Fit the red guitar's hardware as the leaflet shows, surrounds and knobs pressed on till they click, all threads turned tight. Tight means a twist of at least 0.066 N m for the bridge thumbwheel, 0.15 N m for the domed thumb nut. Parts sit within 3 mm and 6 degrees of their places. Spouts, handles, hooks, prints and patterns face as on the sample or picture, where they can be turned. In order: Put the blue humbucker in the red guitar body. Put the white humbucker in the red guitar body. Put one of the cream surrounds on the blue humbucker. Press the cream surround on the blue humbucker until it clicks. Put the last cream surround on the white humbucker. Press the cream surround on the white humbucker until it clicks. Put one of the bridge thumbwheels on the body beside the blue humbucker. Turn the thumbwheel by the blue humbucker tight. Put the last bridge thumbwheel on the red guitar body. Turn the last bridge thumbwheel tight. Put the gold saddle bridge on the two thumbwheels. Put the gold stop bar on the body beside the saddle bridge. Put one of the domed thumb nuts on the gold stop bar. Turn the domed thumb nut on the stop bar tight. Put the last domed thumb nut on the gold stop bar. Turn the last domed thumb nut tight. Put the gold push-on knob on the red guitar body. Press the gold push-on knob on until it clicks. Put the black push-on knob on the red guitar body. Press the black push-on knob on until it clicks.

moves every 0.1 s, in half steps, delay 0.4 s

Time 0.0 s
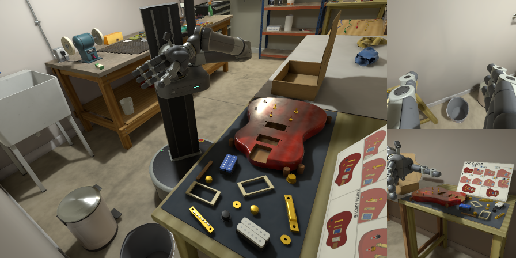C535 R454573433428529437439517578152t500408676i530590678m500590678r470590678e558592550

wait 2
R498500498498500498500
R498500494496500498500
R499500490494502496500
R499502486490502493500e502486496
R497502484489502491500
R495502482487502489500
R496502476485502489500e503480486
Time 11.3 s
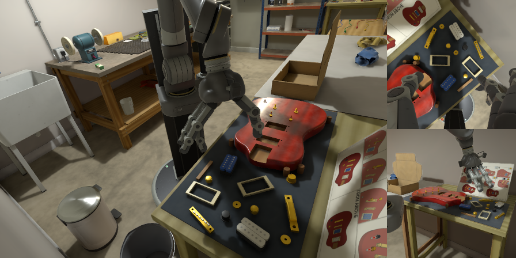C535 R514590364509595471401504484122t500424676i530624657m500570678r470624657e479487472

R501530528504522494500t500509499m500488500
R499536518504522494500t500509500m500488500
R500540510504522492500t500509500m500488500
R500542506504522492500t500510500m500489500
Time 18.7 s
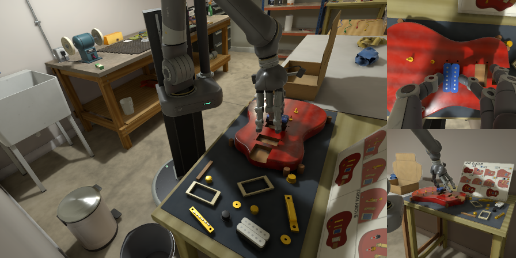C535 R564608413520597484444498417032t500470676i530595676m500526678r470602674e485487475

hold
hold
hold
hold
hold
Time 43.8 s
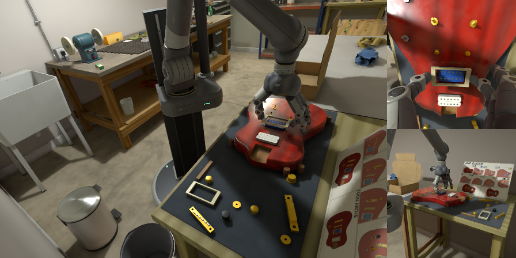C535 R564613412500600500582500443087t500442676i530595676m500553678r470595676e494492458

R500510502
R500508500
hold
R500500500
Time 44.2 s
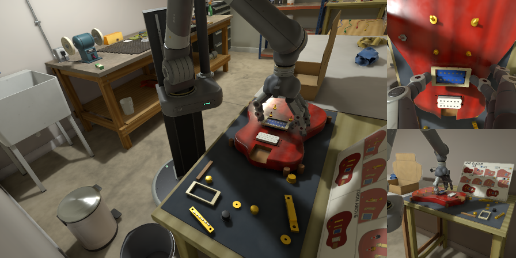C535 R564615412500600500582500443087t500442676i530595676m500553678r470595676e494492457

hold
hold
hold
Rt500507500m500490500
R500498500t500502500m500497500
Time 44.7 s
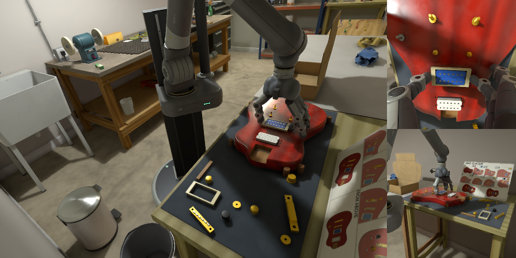C535 R564616412500600500582500443088t500442676i530595676m500553678r470595676e495492457

Rt500499500m500501500
Rt500498500m500502500
Rt500497501m500502500
hold
Rt500497500i500507497m500504500r500507496
Rt500495500i500518490m500509500r500517491
R498498500t500491499i500528482m500495500r500528481
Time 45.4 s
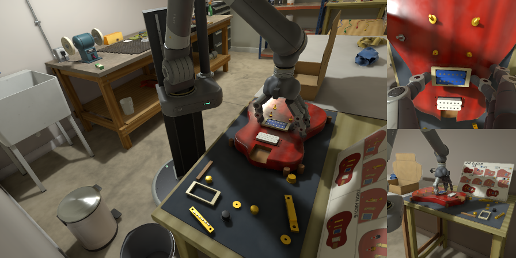C535 R564616412500600500582500443093t500439676i530595676m500555678r470595676e495492457

R498488502t500500499m500488500
R498482502t500502499
R498486502t500504500m500495500
Rt500507500m500495500
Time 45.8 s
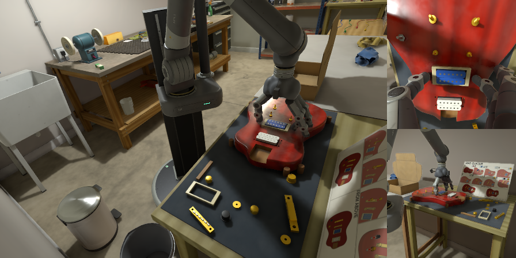C535 R564616412500600500582500443102t500434676i530612666m500560678r470613666e495492457

Rt500511500
Rt500513500m500497500
Rt500511500
Rt500499500m500498500
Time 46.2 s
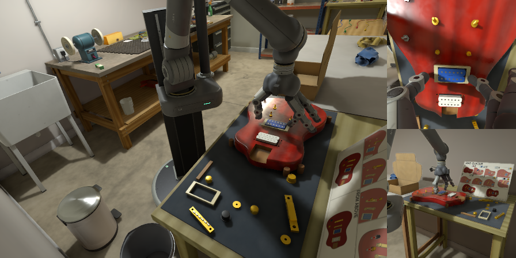C535 R563613412500600500583500444088t500437676i530624657m500548678r470621661e494491458

Rt500503500i500498502m500491499r500503498
Rt500503500i500501499m500500501r500504496
Rt500505500i500501499m500502500
Rt500502500i500501499m500501500r500502498
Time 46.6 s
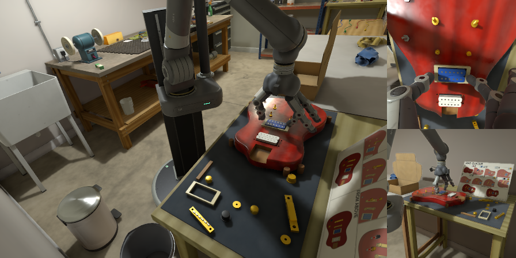C535 R563613412500600500582500443073t500448676i530624657m500545678r470621661e494491458

Rt500503500m500502500
hold
hold
R500504500
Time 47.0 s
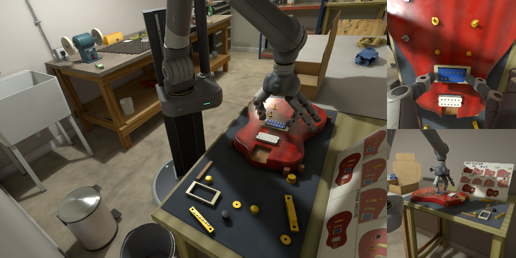C535 R563613412500600500582500443069t500452676i530624657m500544678r470625657e494491458

R500508500
R500512500
R500514500
R498516500500500500500m500501500
R498522500
R498524500
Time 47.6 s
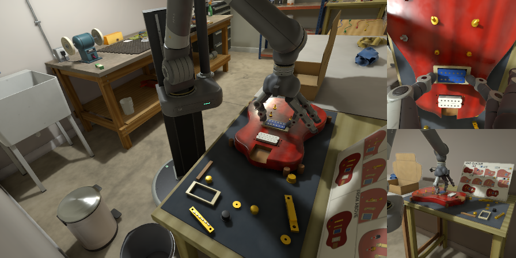C535 R564614412500600500582500443068t500452676i530624657m500544678r470624657e494492458

R498526500m500502502
R498528500t500502500m500503503
R498530502
hold
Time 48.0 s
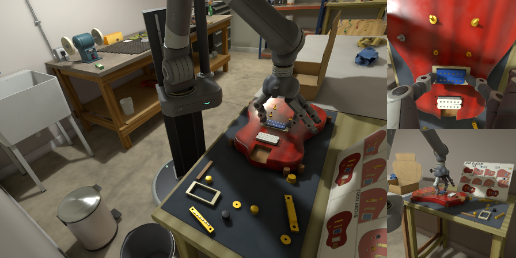C535 R564615412502600499582498443068t500452676i530624657m500544676r470624657e494492458

Rm500504504
R498532500t500503500
hold
Rm500505504
Rm500506505
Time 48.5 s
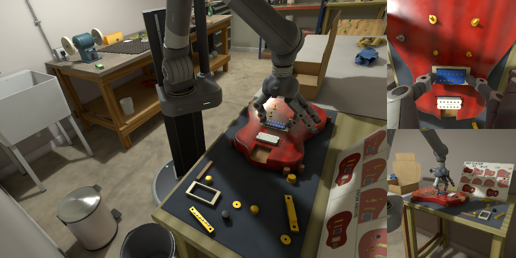C535 R564615412502600498582497443068t500452676i530624657m500543676r470624657e494492458

Rt500504500
R494518498t500494501m500517504
R486492491502500504500t500484501m500529503
R467478474498500502500t500480500m500532501
R442472455490500496500t500488499m500514498
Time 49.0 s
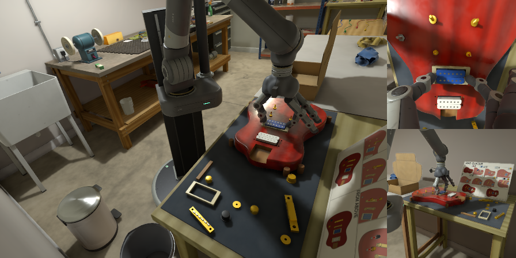C535 R564615412503600498582497444068t500452675i530624657m500543677r470624657e494491458

R427478442484500491500m500496498
R421490438484500491500t500500499m500491499
R423498438486498493500t500501500m500494499
R423500438486498495500
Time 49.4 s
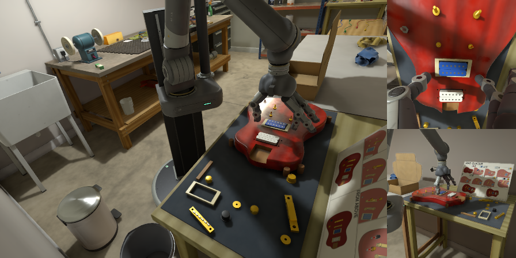C535 R554610404505600493582491444111t500435676i530624657m500570679r470624657e489489463

R423500436486500495500
R421500436488500497500
R423500438490500500500
R423500438490500500500
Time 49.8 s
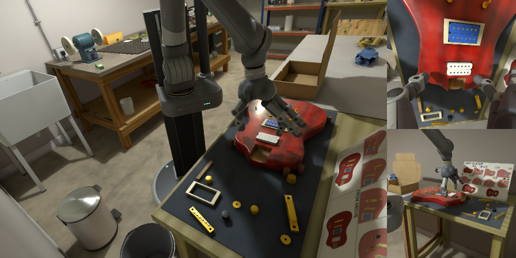C535 R539609392511598483582482446103t500436675i530624657m500562678r470624657e482487470

R423500438492500502500
R423500436494500504500
R425502436494500504500
R425504436496500504500
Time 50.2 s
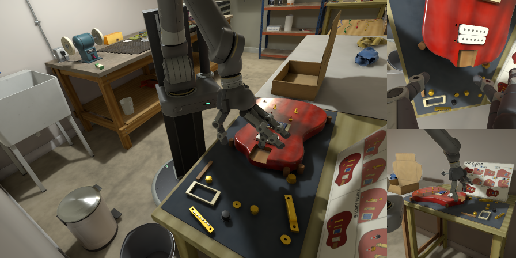C535 R520609376512596475582476449102t500436676i530624657m500562678r470624657e479487469

R425508438498500508500
R427516439498500510500
R442530451498500508500
R469548475500500506500
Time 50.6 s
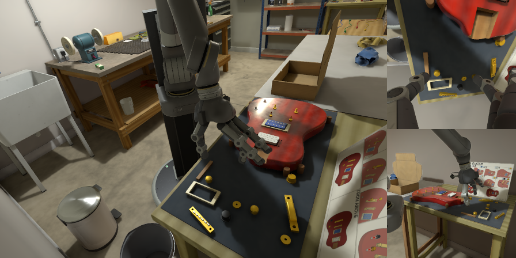C535 R503610362510596472583477450102t500436676i530624657m500562678r470624657e478488462

R490544492
R500522498
R500502502498502502500
hold
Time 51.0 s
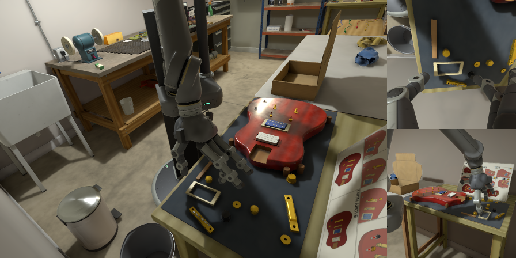C535 R492616353505596472584481450102t500436676i530624657m500562678r470624657e476492451

R502500500
hold
hold
hold
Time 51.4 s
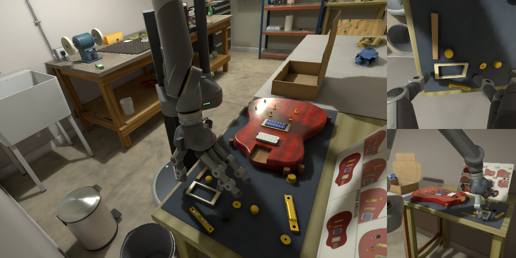C535 R492619353504596471584481449102t500436676i530624657m500562678r470624657e477492450

R502500502
hold
hold
hold
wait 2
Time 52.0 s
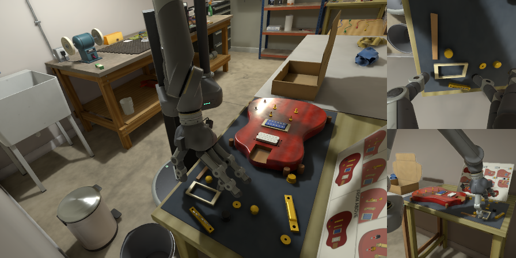C535 R492619353504596471584481449102t500436676i530624657m500562678r470624657e477492450

hold
R500510494516498503500
R501522488530498503500
R503528484534500504500
R503526486532500503500
R502518490522500503500
R500514494512500503500
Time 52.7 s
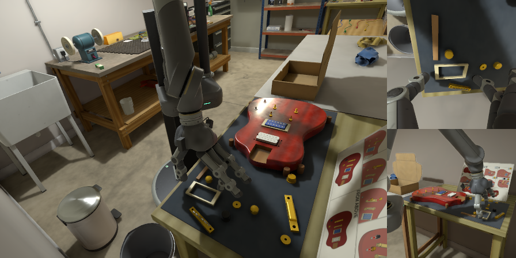C535 R492621352503598482585489448102t500436676i530624657m500562678r470624657e477495443

R498506498
R498502500
hold
hold
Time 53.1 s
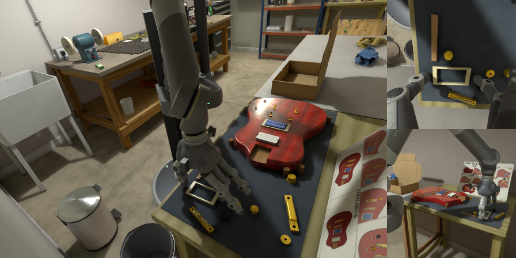C535 R493626350500600499585499447102t500436676i530624657m500562678r470624657e478502431

Rt500501500m500496500
Rt500502500m500495500
Rt500503500m500495500
Rt500504500m500495500
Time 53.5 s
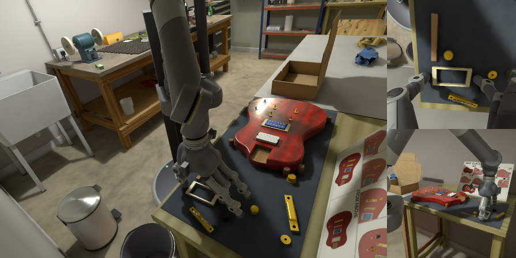C535 R493626350500600500585500447102t500436676i530624657m500562678r470624657e478502431

Rt500504500m500495500
Rm500495500
Rt500503500m500495500
Rt500499500m500499500
Rt500502501i500499501m500495500r500499501
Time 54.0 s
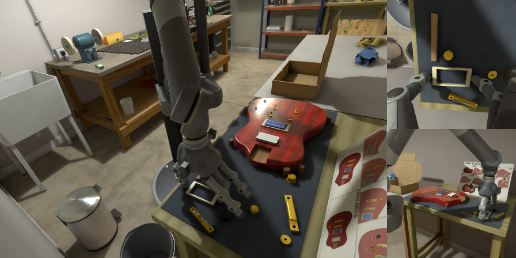C535 R493626350500600500585500447093t500439676i530624657m500556678r470624657e478502431

Rt500506500i500493506m500491499r500494506
Rt500508500m500488499r500493506
Ri500492506r500492506
Rt500510500i500492506m500487499r500492506
Ri500492506r500492506
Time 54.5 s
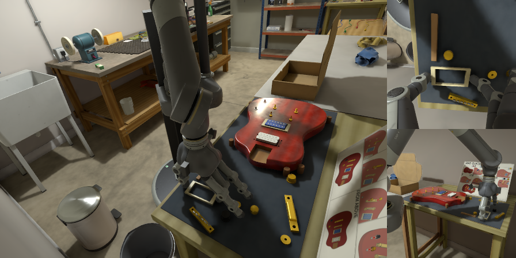C535 R493626350500600500585500447088t500440676i530623659m500552678r470623658e478502431

Ri500492505r500492505
R500496500i500492505r500492505
R500472500i500492505r500492505
R502446502496500498500i500492505r500492505
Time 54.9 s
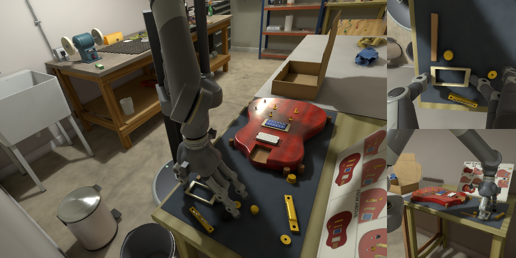C535 R493626350500600500585500447087t500441676i530611667m500552678r470611667e479502431

R515430513484500493500i500493504r500493504
R531428527476502489500
R550446544476502489500
R566468553480502491500
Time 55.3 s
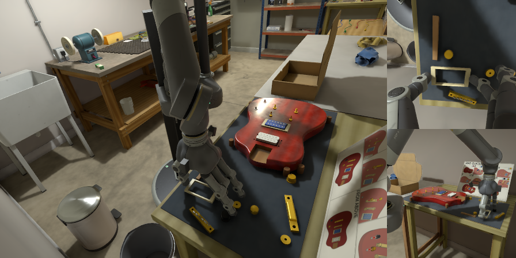C535 R493620350501600499585499447087t500441676i530603673m500552678r470603673e478500435

R573486556484500493500
R575494558488500495500i500498500r500498500
R573498558494502496500
R575498556i500498501r500498501
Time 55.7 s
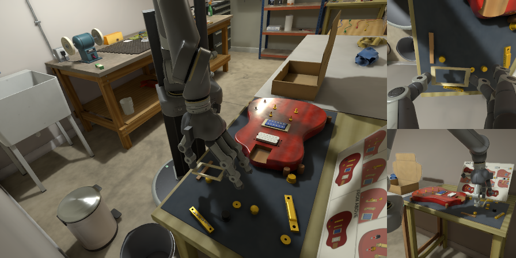C535 R503608359508598481584483448087t500442676i530599675m500552678r470599675e478491454

R574500554504500500500
R576500554508502502500
R576500554512502505500
R576500554518500507500
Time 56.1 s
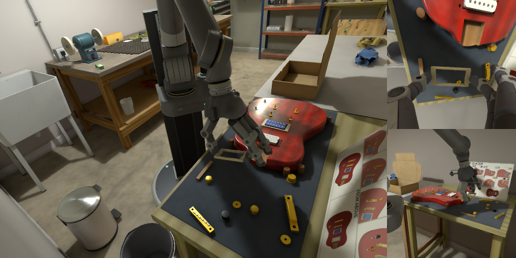C535 R522607373510596476583478448087t500441676i530596676m500552678r470596676e480488465

R576502554522500507500
R574504550524502509500
R556514539522502509500
R539522526518500505500
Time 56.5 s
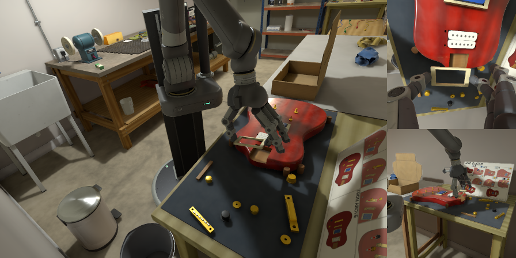C535 R539607385506599486583487445087t500441676i530596676m500552678r470596676e484488464

R517516513
R504504504502500500500
hold
hold
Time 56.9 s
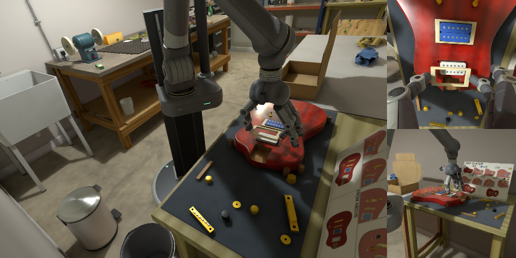C535 R550611393500600500583500444087t500441676i530596676m500552678r470596676e491492455

hold
hold
hold
R498498498
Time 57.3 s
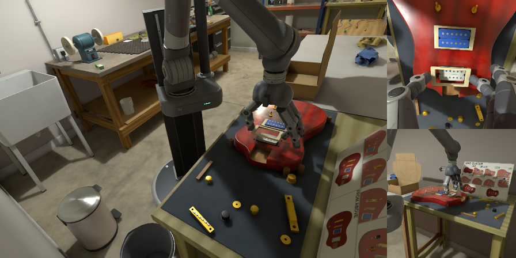C535 R551611394500600500583500444087t500441676i530596676m500552678r470596676e491492455

hold
hold
hold
hold
R500500500
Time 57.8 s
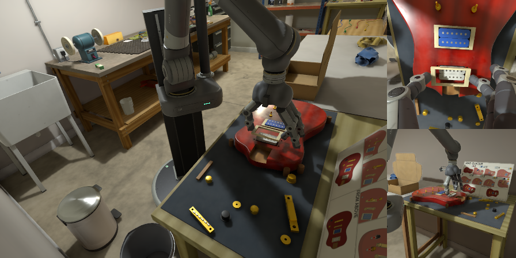C535 R550611393500600500583500444087t500441676i530596676m500552678r470596676e491492455

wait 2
R502502500
R502506498
R504510498
R504510498500502500500
R502508498
R500508500
R500510500
R500510500
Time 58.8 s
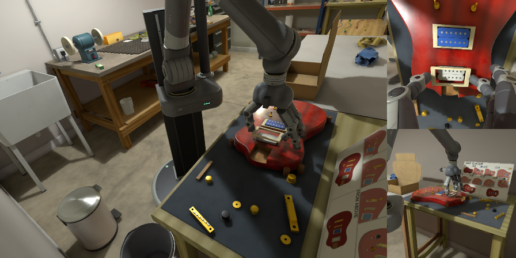C535 R551613393500600500582500443087t500441676i530596676m500552678r470596676e492493453

R500508500
R500508500
R500506500
R500504500
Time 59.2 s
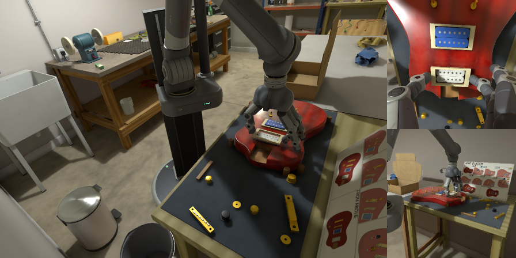C535 R551615393500600500582500443087t500441676i530596676m500552678r470596676e492493452

hold
hold
R500500500t500505500m500493500
R500498500t500499500m500499500
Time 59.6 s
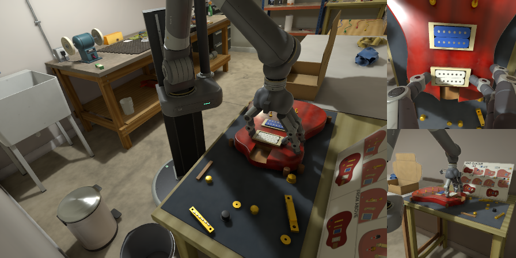C535 R551616393500600500582500443087t500441676i530596676m500552678r470596676e493493452

Rt500498500m500501500
Rt500497501m500503500
hold
Rt500499500
Rt500496500i500514492m500509500r500514492
Rt500495500i500520488m500509500r500520488
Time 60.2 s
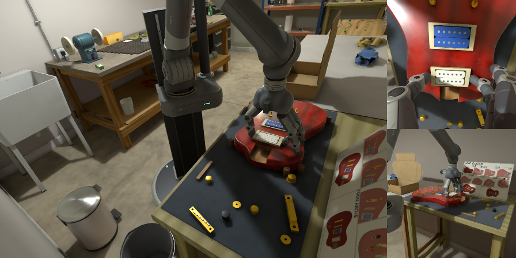C535 R551616393500600500582500443091t500439676i530596676m500553678r470596676e493493452

R500498500t500492499i500526482m500494500r500526482
R498490502t500501499m500488500
R496484504t500502500m500488500
R496488502t500504500m500495500
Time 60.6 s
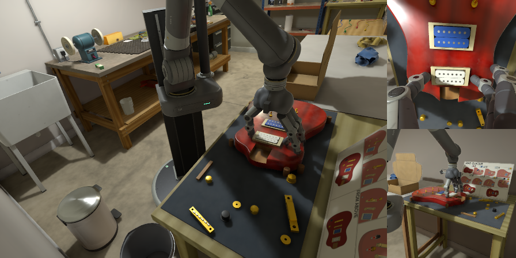C535 R551616393500600500582500443100t500436677i530603672m500560678r470603672e493493452

R498496500500498500500t500507500m500495500
Rt500511500m500495500
Rt500513500m500496500
Rt500511500
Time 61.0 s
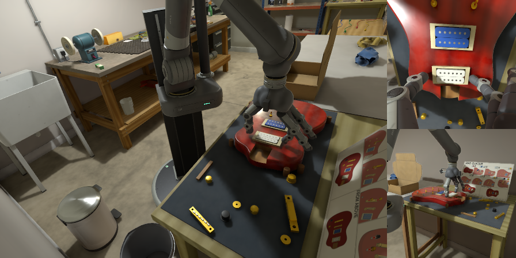C535 R551613393500600500582500443092t500434676i530624657m500550678r470624657e492493453

Rt500509500
Rt500501499m500495499r500499500
Rt500506499i500495504m500486498r500495504
Rt500502500i500501500m500498500r500501500
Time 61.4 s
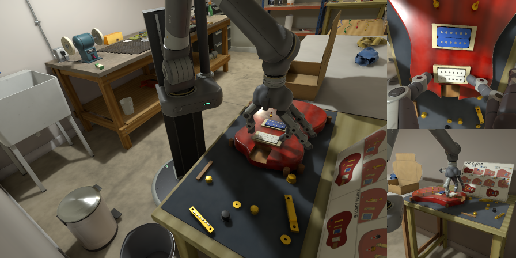C535 R551613393500600500583500444077t500445676i530624657m500545678r470624657e492493453

R500506500t500503500m500505501
R500510500m500508501
R500512500
R500516500m500505500
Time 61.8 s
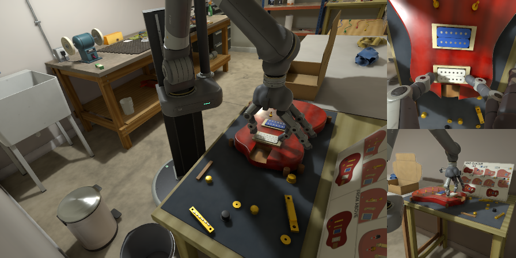C535 R551613393500600500583500444062t500451676i530622659m500537677r470622659e492493453

R500520500
R500524500m500506502
R500526500m500507503
R500530500m500508503
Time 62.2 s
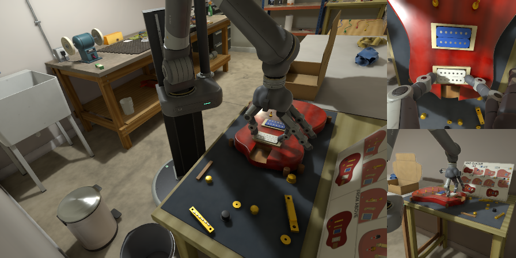C535 R551614393501600500583499444065t500452676i530625657m500541677r470625657e492493453

R498532500m500510504
Rt500502501m500511504
R498534500m500512505
Rt500503501
